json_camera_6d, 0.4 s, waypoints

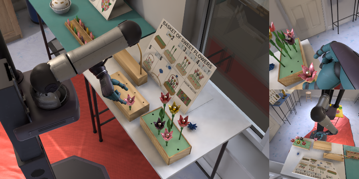R -46 28 1655, 77 45 46, -9 78 -62, 44, tips 15 6 124, 15 87 126, 6 44 74, -10 40 66, -21 39 59. Base. Camera 2284, 0 -62 -78
{"arm": {"position": [-0.046, 0.028, 1.655], "rotation": [0.637, -0.438, -0.634, -0.089, 0.776, -0.625], "gripper": 0.044, "thumb": [0.015, 0.006, 0.124], "index": [0.015, 0.087, 0.126], "middle": [0.006, 0.044, 0.074], "ring": [-0.010, 0.040, 0.066], "little": [-0.021, 0.039, 0.059]}, "base": [0.000, 0.000, 0.000]}

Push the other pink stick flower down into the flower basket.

{"arm": {"position": [-0.032, 0.053, 1.684], "rotation": [0.637, -0.439, -0.634, -0.088, 0.775, -0.625], "gripper": 0.040, "thumb": [0.015, 0.012, 0.124], "index": [0.015, 0.083, 0.126], "middle": [0.006, 0.044, 0.073], "ring": [-0.010, 0.040, 0.066], "little": [-0.022, 0.039, 0.059]}, "base": [0.000, 0.000, 0.000]}
